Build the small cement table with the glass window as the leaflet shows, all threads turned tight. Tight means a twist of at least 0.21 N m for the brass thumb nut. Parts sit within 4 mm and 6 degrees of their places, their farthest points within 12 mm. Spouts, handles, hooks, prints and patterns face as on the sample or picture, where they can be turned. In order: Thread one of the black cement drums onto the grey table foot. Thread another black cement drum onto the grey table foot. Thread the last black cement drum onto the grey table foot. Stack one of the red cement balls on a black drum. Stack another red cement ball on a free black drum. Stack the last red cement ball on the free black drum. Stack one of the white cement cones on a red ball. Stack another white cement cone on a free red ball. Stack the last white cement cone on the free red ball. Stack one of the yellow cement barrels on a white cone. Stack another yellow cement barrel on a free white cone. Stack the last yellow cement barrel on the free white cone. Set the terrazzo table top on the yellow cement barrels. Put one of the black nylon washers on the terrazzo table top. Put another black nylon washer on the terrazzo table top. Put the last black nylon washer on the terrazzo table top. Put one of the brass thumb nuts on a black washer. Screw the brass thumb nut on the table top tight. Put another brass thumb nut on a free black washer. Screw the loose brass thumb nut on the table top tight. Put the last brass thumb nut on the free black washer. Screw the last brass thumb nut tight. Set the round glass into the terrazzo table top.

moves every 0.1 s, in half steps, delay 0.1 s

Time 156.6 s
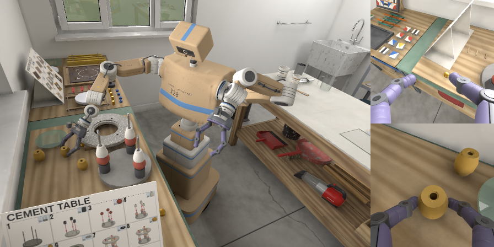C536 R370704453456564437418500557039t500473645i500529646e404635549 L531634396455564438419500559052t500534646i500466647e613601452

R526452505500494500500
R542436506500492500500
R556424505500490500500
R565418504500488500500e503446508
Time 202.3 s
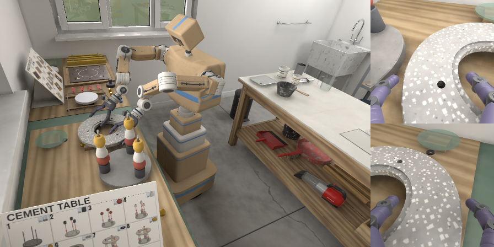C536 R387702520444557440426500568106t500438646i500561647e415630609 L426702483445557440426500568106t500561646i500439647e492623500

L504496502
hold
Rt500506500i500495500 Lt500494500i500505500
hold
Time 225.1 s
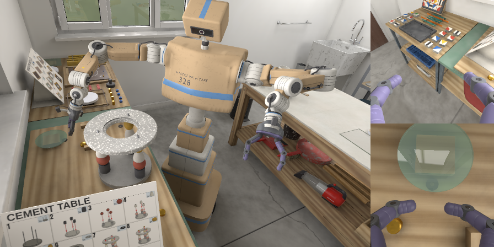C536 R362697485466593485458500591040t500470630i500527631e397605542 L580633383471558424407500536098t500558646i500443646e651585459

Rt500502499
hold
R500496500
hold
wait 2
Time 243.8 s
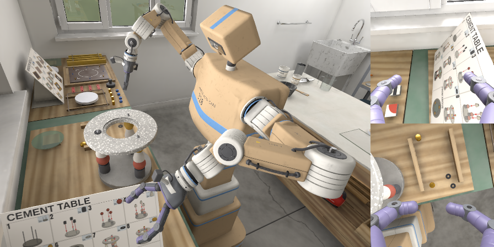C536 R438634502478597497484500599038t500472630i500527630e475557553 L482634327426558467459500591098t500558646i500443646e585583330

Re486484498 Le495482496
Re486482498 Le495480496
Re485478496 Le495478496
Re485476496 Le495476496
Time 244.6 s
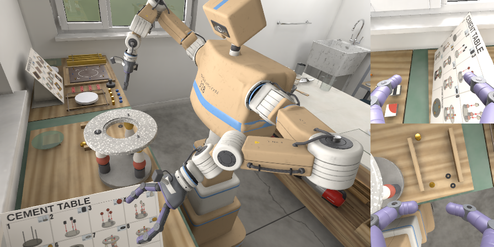C536 R438634502478597497484499599038t500472630i500527630e470548552 L482634327426558467459500591098t500558646i500443646e583574329

Re484478492 Le490474497
Re484480492 Le490476497
Re487480492 Le490476497
Re488482494 Le492478499
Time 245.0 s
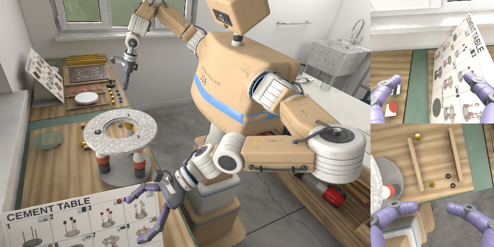C536 R438634502478597497484500599038t500472630i500527630e467543551 L482634327426558467459500591098t500558646i500443646e582568328

Re490486493 L503494500e492482499
R502496503e491490494 Le492486499
Re492492496 L502496503e492488499
Le493490500
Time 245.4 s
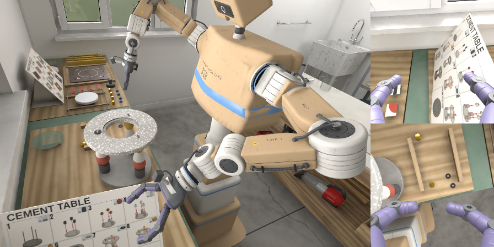C536 R438634502478597497484500599038t500472630i500527630e465540551 L482634327426558467459500591098t500558646i500443646e581565328

R503496500
hold
hold
hold
R501508504
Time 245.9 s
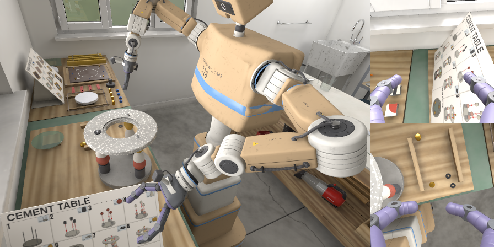C536 R438634502478597497484500599038t500472630i500527630e465540550 L482634327426558467459500591098t500558646i500443646e581565328

R501524504e487526500
R499550508500504503500e478552501
R497572512500508503500e474572505
R496590521498508504500e478584514
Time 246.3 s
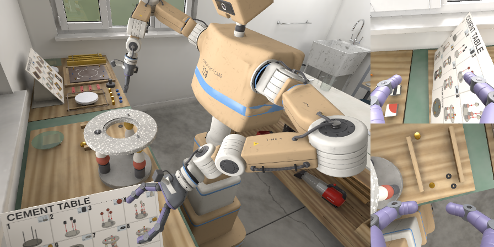C536 R437641503477597497486499599038t500472630i500527630e461549551 L482634327426558467459500591098t500558646i500443646e581565328

R496598528498506504500e484594519
R497596540e497590532
R495594551500498503500e505570534
R494592559498494501500e515566544 Le497502500
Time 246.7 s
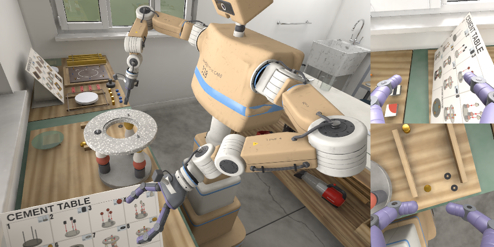C536 R436662509476597498489500599038t500472630i500527630e460567557 L482634327426558467460500591098t500558646i500443646e581565328

R494586562500492500500e520562547
R493584565499492498500
R494584562499494498500
R492580553499496498500e518550521
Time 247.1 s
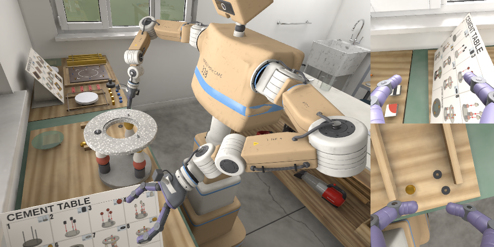C536 R434681522477597497484500599038t500472630i500527630e464578565 L482633327426558467459500591098t500558646i500443646e581565328

R495574544e512550506
R497554527
R500532510
R501514502
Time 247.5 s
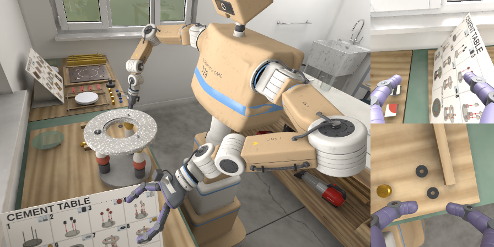C536 R433696529478597496483500598038t500472630i500527630e465586565 L482633327426558467459500591098t500558646i500443646e581565328

hold
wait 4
R502496499
hold
hold
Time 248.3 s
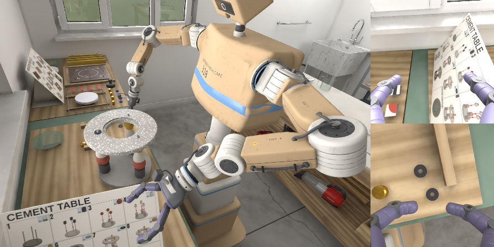C536 R433697529477597496483500598038t500472630i500527630e465586565 L482634327426558467459500591098t500558646i500443646e581565328

hold
R500506500t500499500i500502500
R498516501
R498530501
R496542501
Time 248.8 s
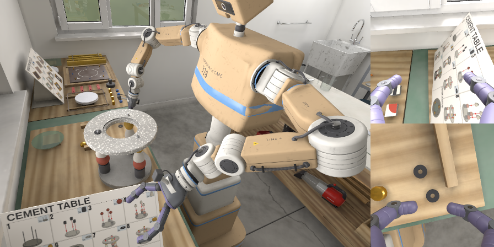C536 R432701529478597496483500598041t500471630i500528630e465589563 L482634327426558467459500591098t500558646i500443646e581565328

R498544501
R500538503
R501528502
R503520500
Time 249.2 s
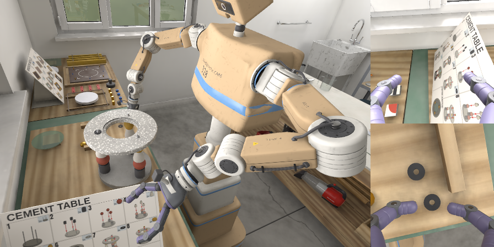C536 R432710529478597496483500598041t500471630i500529630e465594559 L482634327426558467459500591098t500558646i500443646e581565328

R503514500
R500508500500500500500
R503504500
R503500500
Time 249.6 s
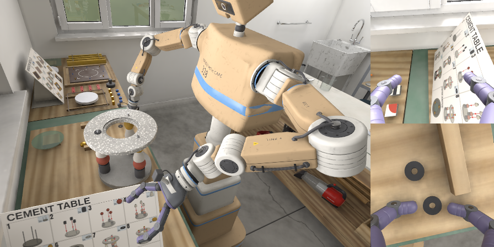C536 R432712529478597496483500598041t500471630i500529630e465596558 L482634327426558467459500591098t500558646i500443646e581565328

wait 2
Rt500506501i500496501
hold
Rt500505500
Ri500495500
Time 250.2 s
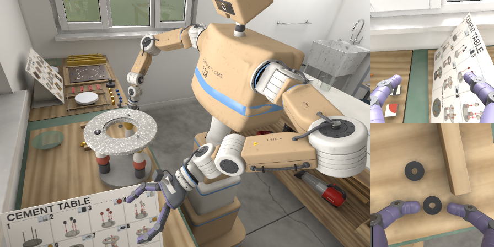C536 R432712529478597496483500598034t500476630i500527630e465596558 L482634327426558467459500591098t500558646i500443646e581565328

Rt500501500i500495500
Rt500496500
Rt500496500i500495500
Ri500495500
hold
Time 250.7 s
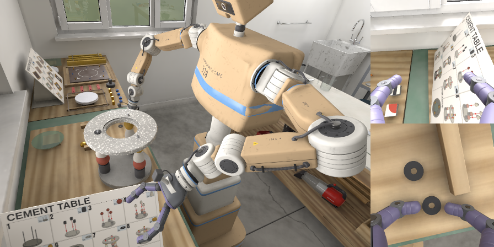C536 R432712529478597496483500598033t500474630i500523630e465596558 L482634327426558467459500591098t500558646i500443646e581565328

Ri500496501
Ri500496501
Ri500496501
Ri500495500
Ri500495500
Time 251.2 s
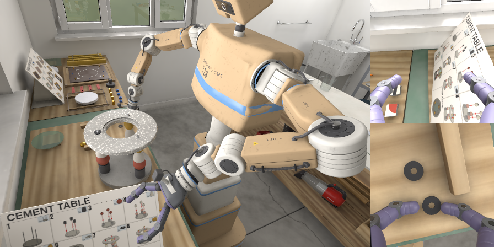C536 R432712529478597496483500598028t500474630i500519630e465596558 L482634327426558467459500591098t500558646i500443646e581565328

Ri500495500
Ri500495501
hold
Ri500495501
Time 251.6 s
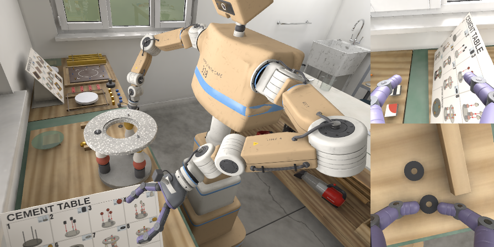C536 R432712529478597496483500598023t500474630i500514631e465596558 L482634327426558467459500591098t500558646i500443646e581565328

Ri500495500
Ri500495500
Rt500504500i500499499
Rt500506499i500496498
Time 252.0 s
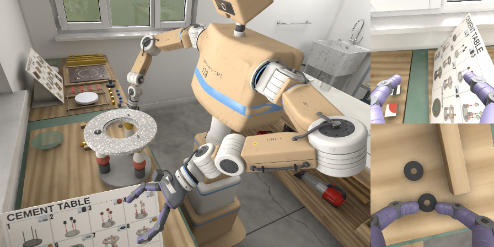C536 R432712529478597496483500598021t500474630i500512631e465596558 L482634327426558467459500591098t500558646i500443646e581565328

Rt500507499i500495497
hold
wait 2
R503494500500498500500
R502488499500496500500
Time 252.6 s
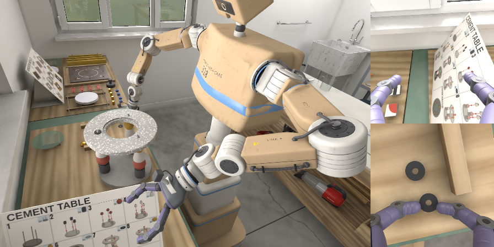C536 R432711529478597496482500598021t500476630i500513631e465596558 L482634327426558467459500591098t500558646i500443646e581565328

R502482496500496500500t500504498i500494497
R505478494500494500500t500503499i500495498
R506474491500494500500
R508470487500492500500
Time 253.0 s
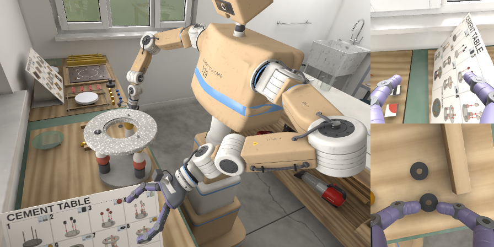C536 R432708527478597495478500598021t500476631i500513631e464593559 L482634327426558467459500591098t500558646i500443646e581565328

R509452476500486500500
R514434465500480500500
R517418452500476500500
R522408446500474500500
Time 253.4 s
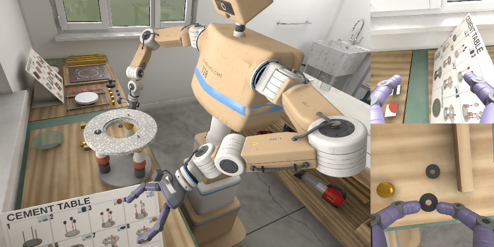C536 R434697522478597492468500595021t500476631i500513631e463586562 L482634327426558467459500591098t500558646i500443646e581565328

R522406446500474500500t500504498i500494497e487446492
R521406444500474500500e486448488
R521404444502476499500i500493497
R522406446502476499500t500505498
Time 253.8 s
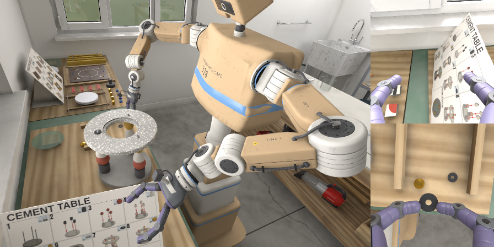C536 R439678510480597488450500587021t500476631i500513631e461575561 L482634327426558467459500591098t500558646i500443646e581565328

R523406443500476497500
R526408441500476497500
R526410438502476499500
R525414434500476500500
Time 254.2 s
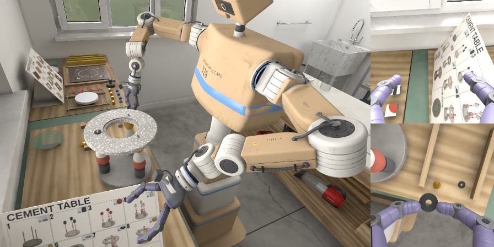C536 R443659498482597485436500577021t500476631i500513631e459565555 L482634327426558467459500591098t500558646i500443646e581565328

R528420427499474498500e489446441
R530426420499472498500
R530438416502470499500
R530448410500470500500t500504498i500495498
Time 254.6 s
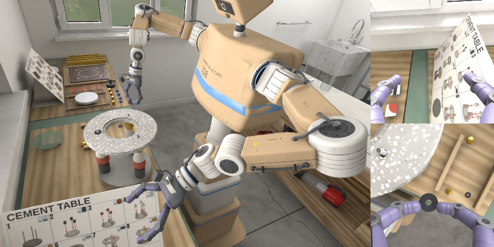C536 R449643482486597482422500563021t500476631i500513631e457554542 L482634327426558467459500591098t500558646i500443646e581565328

R533462403499470498500t500503498i500496498
R532474399499468498500i500495497
R531486397500468500500
R529496399498472501500
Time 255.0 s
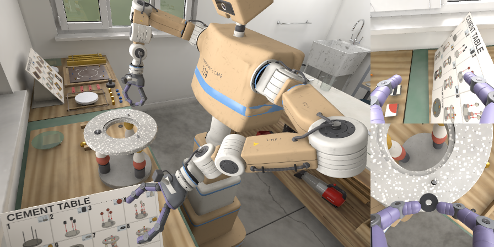C536 R455636461491598480410500544021t500476630i500513632e457551523 L482634327426558467459500591098t500558646i500443646e581565328

R530502396497474500500
R529508399497478500500
R528510407498482501500
R524510418498486501500t500504498
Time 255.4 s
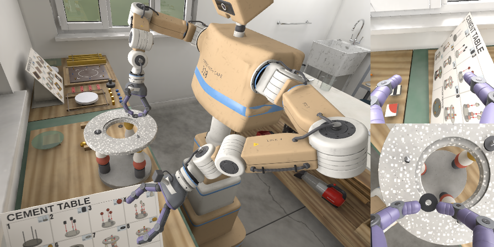C536 R461637438494598479404500527021t500475630i500513631e461553502 L482634327426558467459500591098t500558646i500443646e581565328

R517508440i500494497
R511504464498496501500t500505498
R506500488t500504498
R503498500i500496498
